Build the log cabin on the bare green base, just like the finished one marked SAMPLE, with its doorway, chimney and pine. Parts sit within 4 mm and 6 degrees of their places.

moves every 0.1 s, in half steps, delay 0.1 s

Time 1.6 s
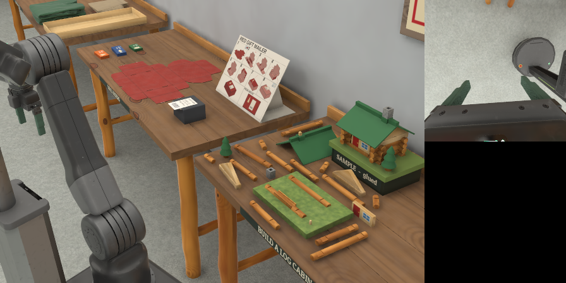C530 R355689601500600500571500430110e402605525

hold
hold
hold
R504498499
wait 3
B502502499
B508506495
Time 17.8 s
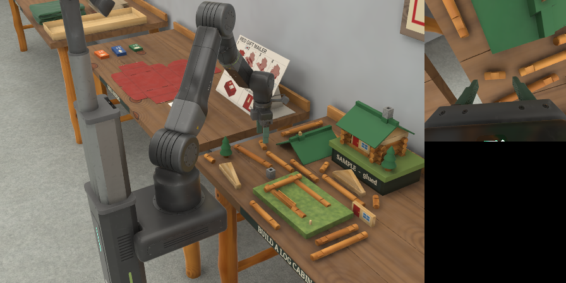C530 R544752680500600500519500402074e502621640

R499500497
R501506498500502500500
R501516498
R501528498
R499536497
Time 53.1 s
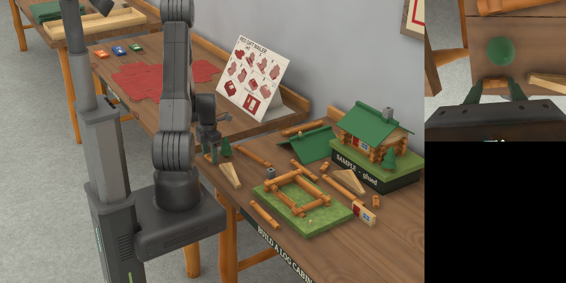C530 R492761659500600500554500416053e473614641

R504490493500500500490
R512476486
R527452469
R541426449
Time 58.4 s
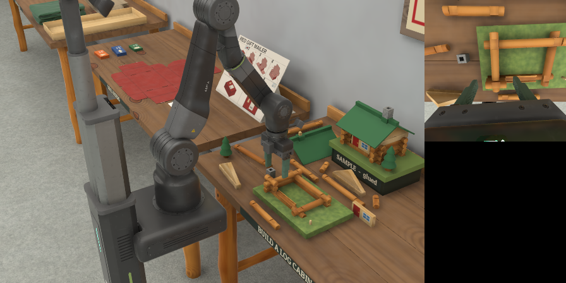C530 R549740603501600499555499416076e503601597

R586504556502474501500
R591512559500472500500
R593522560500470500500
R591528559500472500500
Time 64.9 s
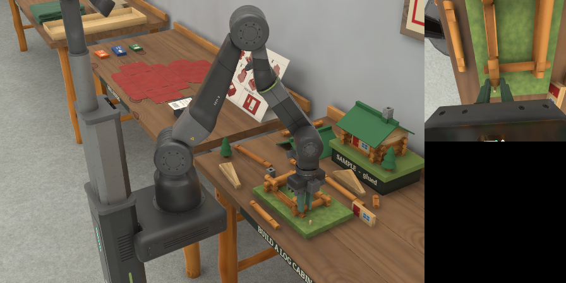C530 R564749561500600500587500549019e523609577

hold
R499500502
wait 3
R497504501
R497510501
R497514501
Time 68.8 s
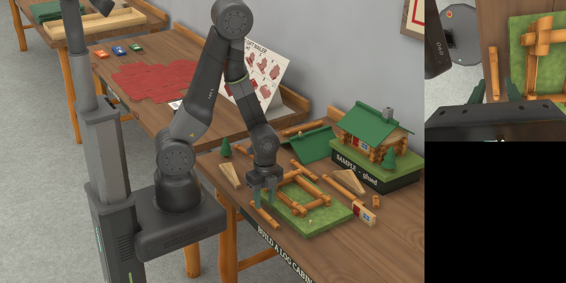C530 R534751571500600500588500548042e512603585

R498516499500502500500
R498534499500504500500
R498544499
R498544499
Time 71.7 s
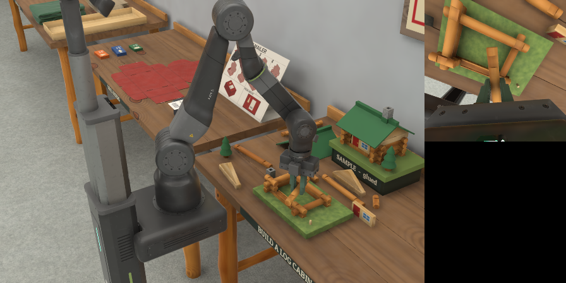C530 R562741572500600500579500439019e513603583

R548526502500560500500
R530522502500536500500
R513512502499516497500
hold
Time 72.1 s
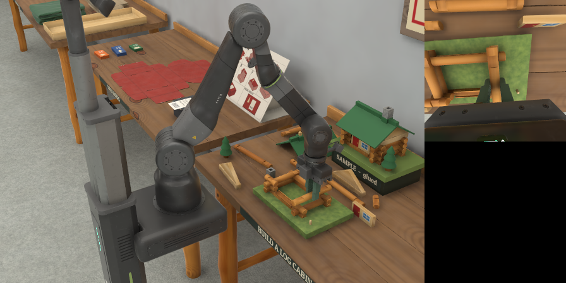C530 R572747573500600500550500413019e524609584

hold
R498498499500500500500
hold
hold
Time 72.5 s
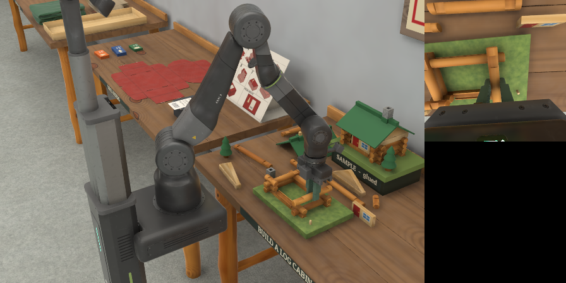C530 R572747573500600500549500413019e524610584

R497504501
R497510501
R498514499
R498516499
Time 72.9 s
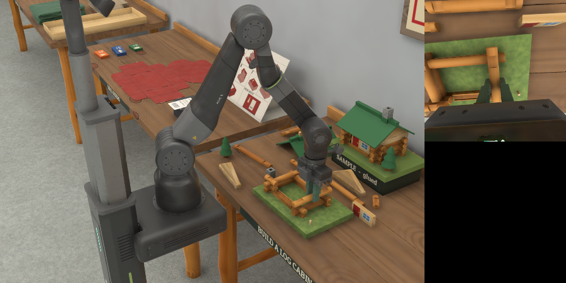C530 R572748573500600500549500413019e525610584

R497514501
R497510501
R497506501
hold
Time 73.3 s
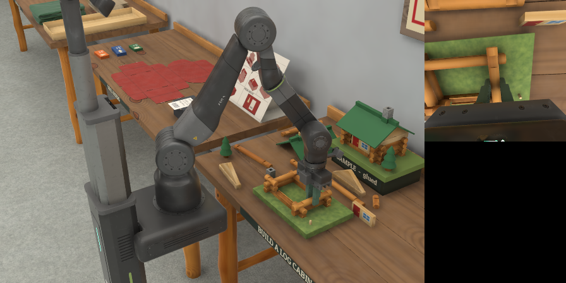C530 R572751573500600500549500413019e528612584

hold
R498500499500500500523
hold
hold
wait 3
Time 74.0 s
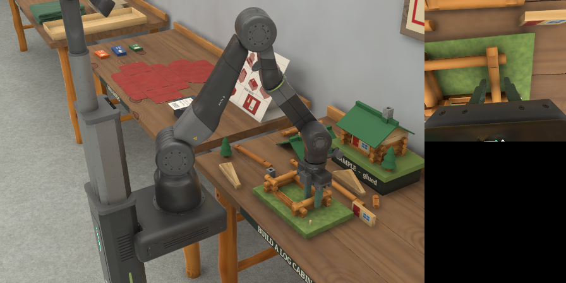C530 R572752572500600500549500413042e528612584

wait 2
R499482502
R498466504
R493460510501504498500
R488462521500510500500
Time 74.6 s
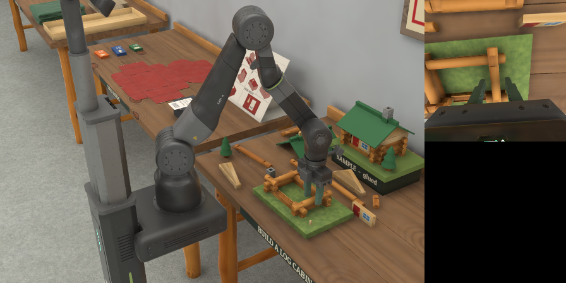C530 R572748573500600500549500413042e525610584

R479476543500522500500
R466490568500532500500
R456498592500542500500
R448498608502550501500
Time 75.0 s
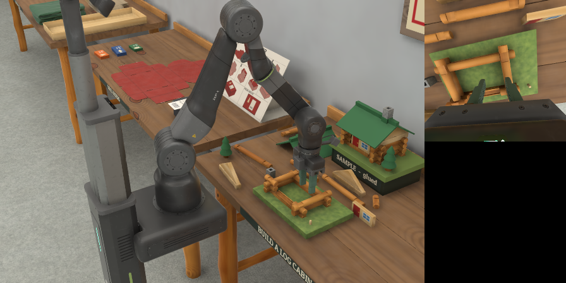C530 R568743582500600500535500406042e518606588

R445500616502554501500
R444500617500556500500
R444500617502556501500
R446502618503556499500
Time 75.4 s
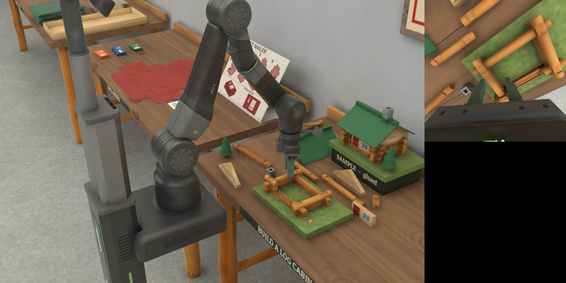C530 R557743607500600499495499400042e510605601

R446510618502556501500
R444514617502556501500
R445516616502556501500
R448516615502554501500
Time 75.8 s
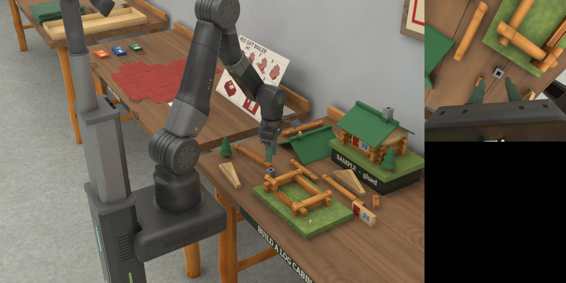C530 R545745633500600499454499411042e503606614

R454514602502548501500
R460510585503540499500
R472506560503528499500
R482504536502518501500
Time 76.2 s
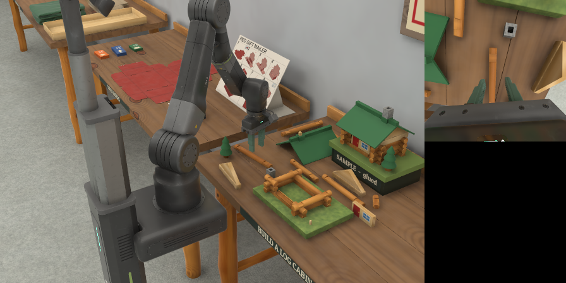C530 R534748655500600499425500433042e497610627

R492500516
R498498504502502501500
hold
hold
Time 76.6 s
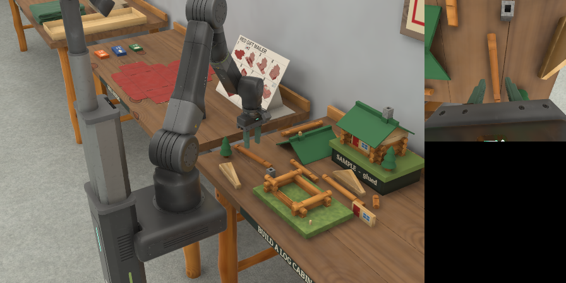C530 R532748660500600500420500440042e496611629

hold
hold
R500500496
hold
R500498496
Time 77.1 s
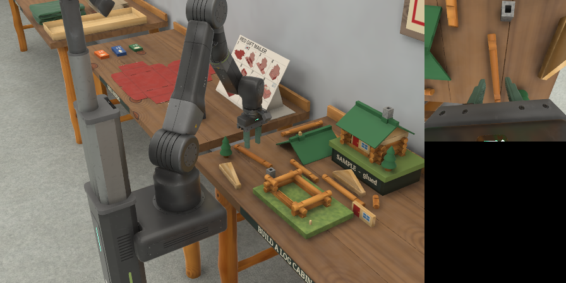C530 R532749660500600500420500440042e496611629

hold
hold
hold
R498510499
R498522499
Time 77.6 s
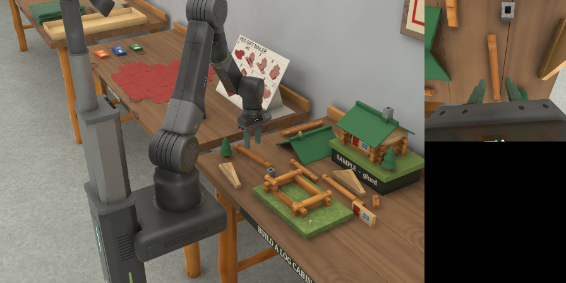C530 R532749660500600500420500440042e496610629

R501536498
R501546498
R499546497
R498536499
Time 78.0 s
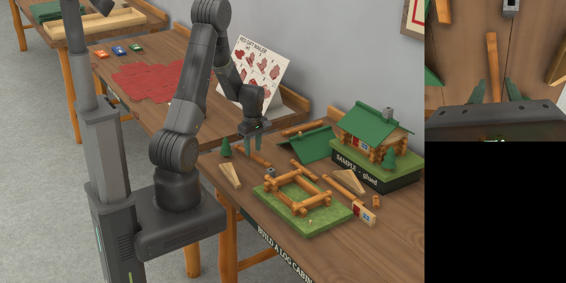C530 R532757660500600500420500440042e499615634

R498522499
R499512497
R499504497
hold
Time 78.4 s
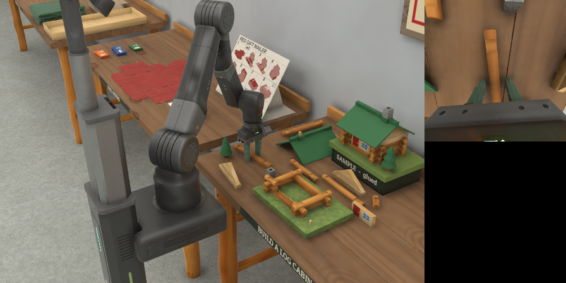C530 R532762660500600500420500440042e501619639

hold
R499498497500500500460
R499498497500500500460
R499498497500500500460
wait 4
R500500500500500500462
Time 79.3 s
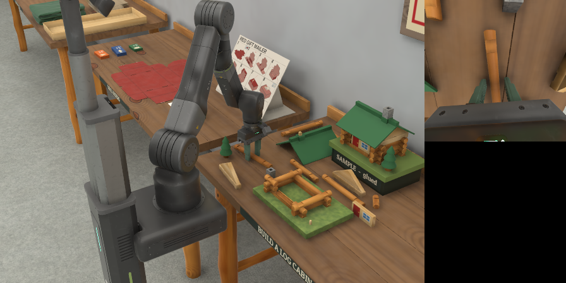C530 R532762660500600500420500440038e501619639

hold
hold
R502490492
R509476482501502498500
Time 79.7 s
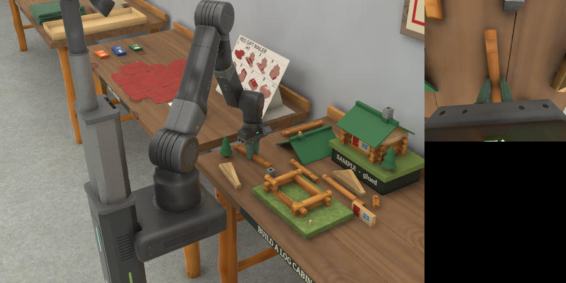C530 R532762660500600500420500440019e501619639

R520452465
R531426446500502500500
R546418425500504500500
R557432408500506500500
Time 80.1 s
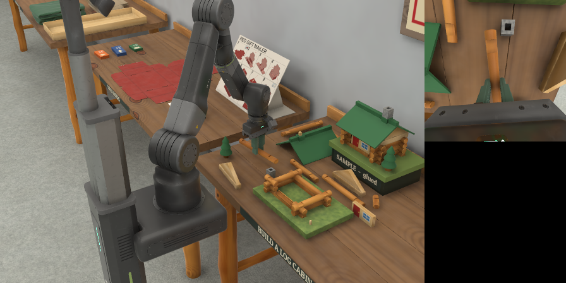C530 R538750651500600500419500441019e501612628

R561458399499506502500
R565482396497506501500
R567496397498506499500
R565500396498506499500
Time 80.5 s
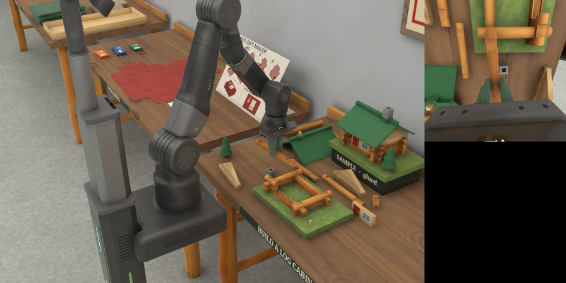C530 R552742629499600501416500445019e504606612

R565500396498506499500
R564500398498506499500
R559500404498504499500
R550500418498504499500
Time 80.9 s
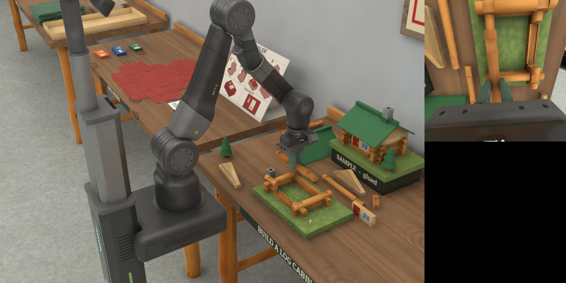C530 R566742607499600501414500449019e514607601

R537506438498504499500
R526512461
R512512479
R504504493
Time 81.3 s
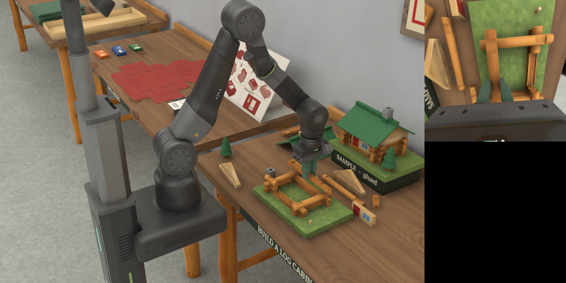C530 R573743596499600500413499451019e520609595

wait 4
R497500501
R496500503
hold
hold
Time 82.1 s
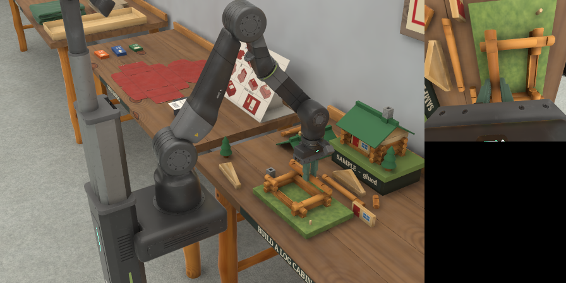C530 R574744595500600500413499451019e521609595

R498498499
hold
R498504499
R498510499
R496514498
R498516499
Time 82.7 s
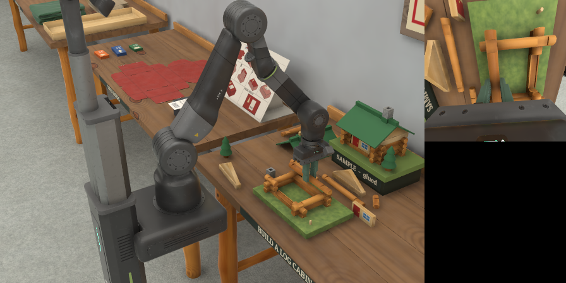C530 R574746595499600500413499451019e522610595

R498514499
R498510499
hold
R497500501
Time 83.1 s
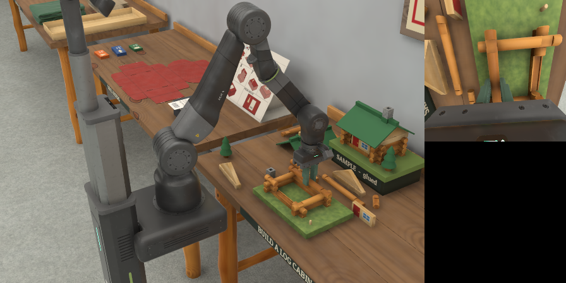C530 R574749595499600500413499451019e525612596

hold
hold
R498500499500500500523
hold
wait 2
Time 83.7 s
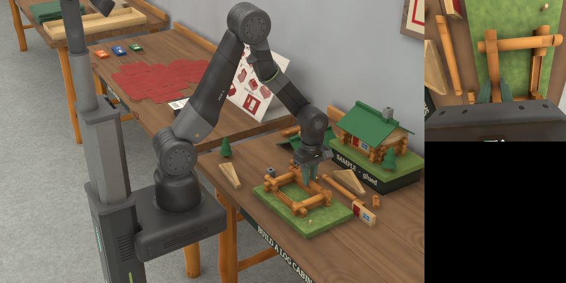C530 R574749595500600500413499451023e525612596

hold
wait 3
R497484501500500500494
R497468501
R498460508
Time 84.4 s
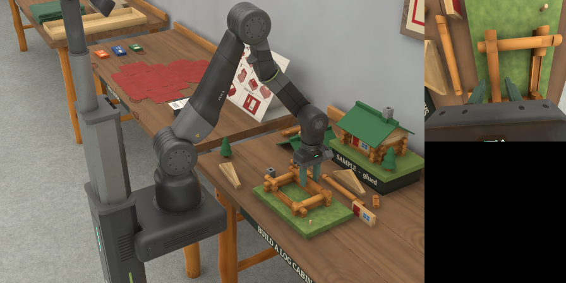C530 R574749595499600500413499451042e524611596

R500462518
R502476532500502500500
R504490546
R507498566500502500500
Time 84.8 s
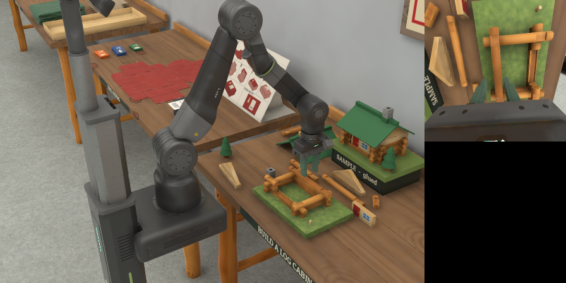C530 R574741599500600500413500451036e518608596

R507500580
R507506584501504498500
R508514582
R506532568502502501500
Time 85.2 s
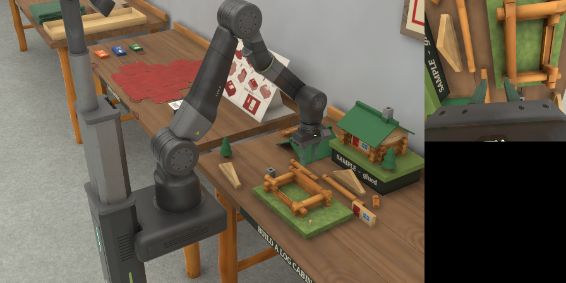C530 R576741615500600499412500453036e519610604

R505546554502502501500
R505542536
R501526521
R498510508
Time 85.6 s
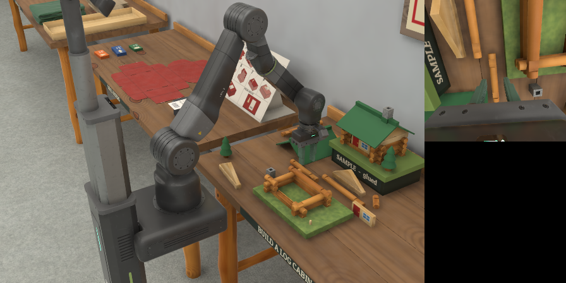C530 R577749627500600500411499454036e524617613

R497502501
hold
hold
hold
R498516499
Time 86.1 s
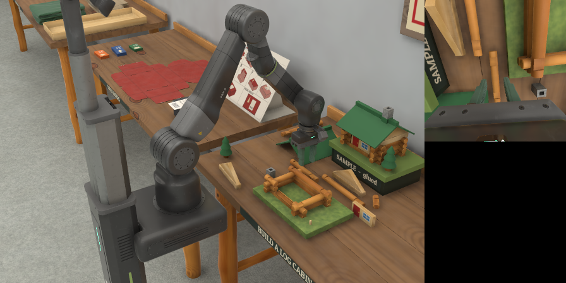C530 R578751629500600500411500454036e525618614

R498532499
R500542500
R498542499
R498532499
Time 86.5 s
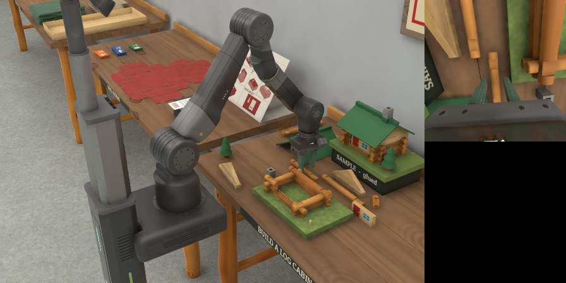C530 R578758629500600500411500454036e528621617

R498518499
R498508499
R498502499
hold
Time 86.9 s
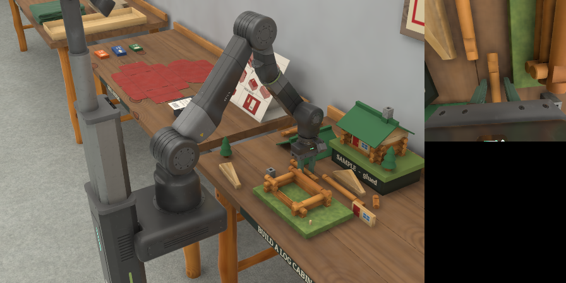C530 R578762629500600500411500454036e531624618

hold
R498498499500500500464
hold
hold
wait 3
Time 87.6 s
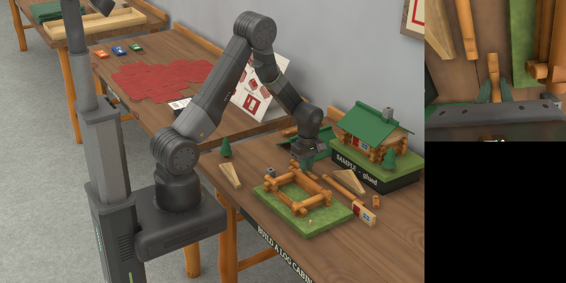C530 R578762629500600500411500454019e531624618

R499490497
R497476496500498500500
R491452491500484500500
R484424483500466500500
R473414473500448500500
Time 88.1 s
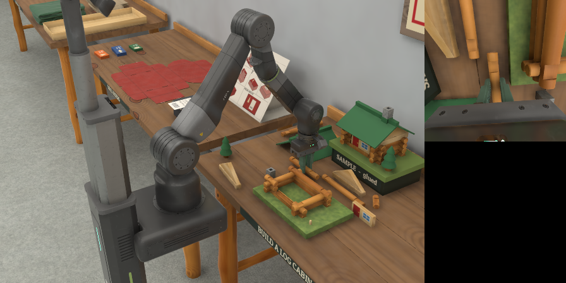C530 R577757628500600500414500449019e528621616

R464424464500428500500
R459446457500416500500
R457472456500412500500
R457490456497410501500
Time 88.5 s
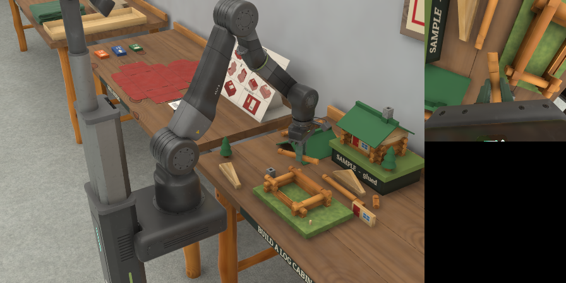C530 R570741621500600501450501414019e515609607

R457498456497408501500
R459498457500412500500
R461500461500420500500
R469504469498438499500
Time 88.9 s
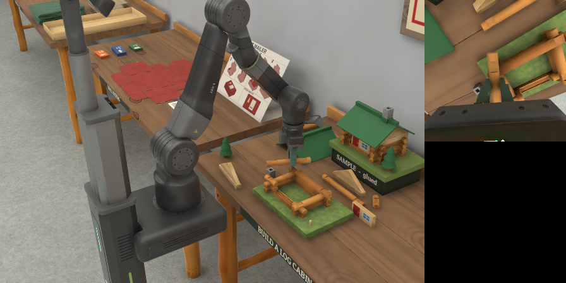C530 R561740611500600500516500401019e509605601

R479510479498458499500
R488510488499478502500
R496504496499492502500
hold
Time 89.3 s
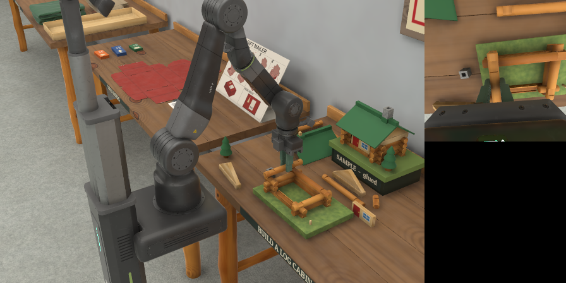C530 R556741607500600500548499412019e508604600

hold
R500504500501500498500
R500512500
R498516499
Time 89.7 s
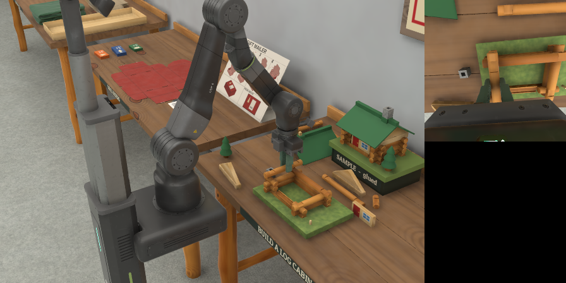C530 R556742607500600499549499413019e509604600

R498518499
R498514499
R498510499
R498506499
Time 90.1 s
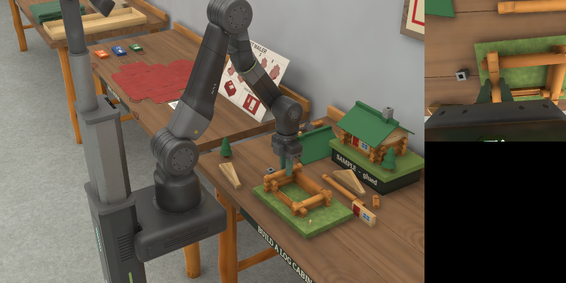C530 R556746606500600500549499413019e512606602

hold
hold
R498500499500498500523
hold
R498502499500500500500
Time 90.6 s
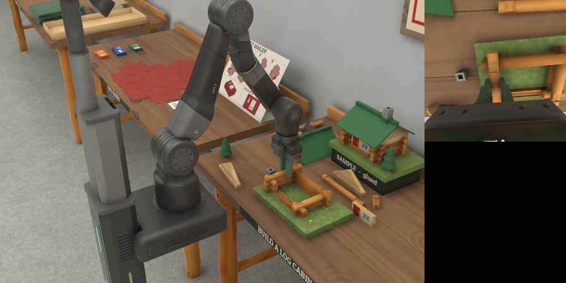C530 R556746606500600500550500413019e512606602

hold
hold
hold
hold
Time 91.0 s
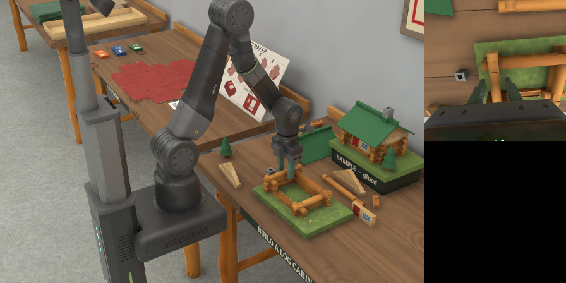C530 R556747606500600499550500413042e513606602

hold
R498482499
R501466498
R507460495500498500500
R519462489500492500500
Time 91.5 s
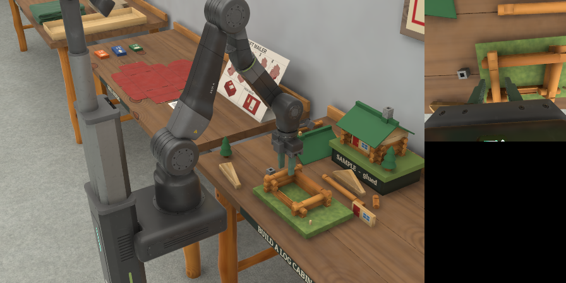C530 R556742606500600499550500413042e510605601

R543476481500486500500
R563492471500480500500
R586502462500472500500
R600506456500466500500
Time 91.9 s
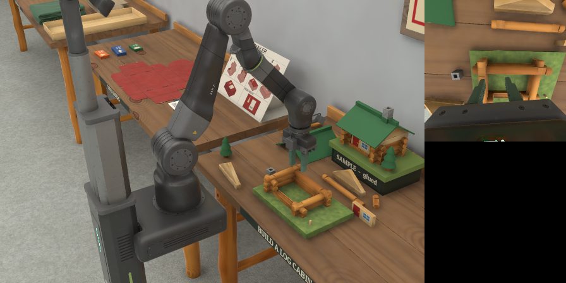C530 R568738601500600500560500420042e511604597

R606514452500464500500
R607522450501464498500
R607532450499464497500
R607540450498464499500
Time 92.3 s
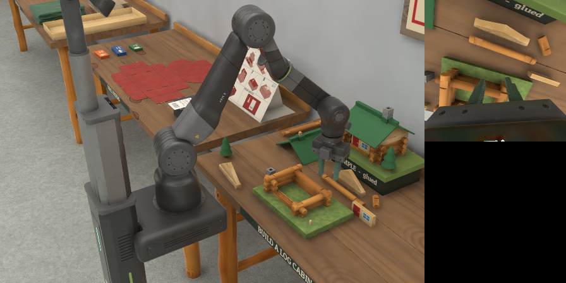C530 R591742591500600500580500440042e527613593

R609540451500464500500
R606536452501466498500
R590528458499470497500
R572520467499474497500
